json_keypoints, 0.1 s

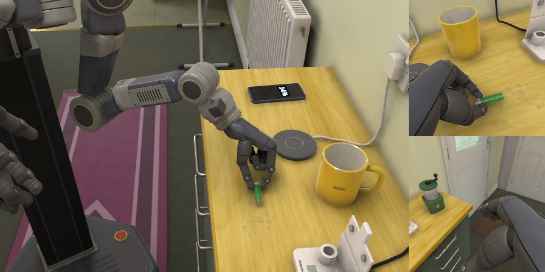R 474 -31 312, 21 56 -80, 97 -21 11, 96, tips 15 -12 123, 21 106 124, 4 106 125, -13 107 122, -28 104 102. L 427 363 21, 43 -22 -88, -46 -89 0, 1, tips 15 -34 125, 16 -57 126, 6 -44 69, -10 -40 61, -21 -40 55. Camera 902 -38 660, -66 38 -64, 50 86 0
{"right": {"points": [448.6, -98.1, 408.2, 417.2, -18.8, 305.7, 530.0, -42.7, 318.3], "thumb": [14.9, -12.0, 123.1], "index": [21.1, 105.6, 124.2], "middle": [3.9, 106.3, 125.3], "ring": [-12.6, 106.7, 121.6], "little": [-28.2, 104.3, 102.2]}, "left": {"points": [375.0, 390.0, 125.6, 421.7, 354.0, 20.6, 431.4, 372.8, 20.5], "thumb": [15.4, -34.5, 124.6], "index": [15.8, -57.5, 125.7], "middle": [6.0, -43.7, 69.0], "ring": [-9.7, -40.0, 60.7], "little": [-20.8, -39.9, 54.8]}}

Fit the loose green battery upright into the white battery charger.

{"right": {"points": [448.1, -98.2, 408.2, 416.9, -18.9, 305.7, 529.7, -42.8, 318.6]}, "left": {"points": [384.0, 384.4, 147.9, 425.5, 355.2, 38.7, 435.5, 372.6, 39.7], "thumb": [15.9, -42.5, 122.6], "index": [16.8, -50.5, 123.7], "middle": [6.0, -43.7, 66.7], "ring": [-9.8, -40.0, 58.5], "little": [-20.8, -39.9, 53.1]}}
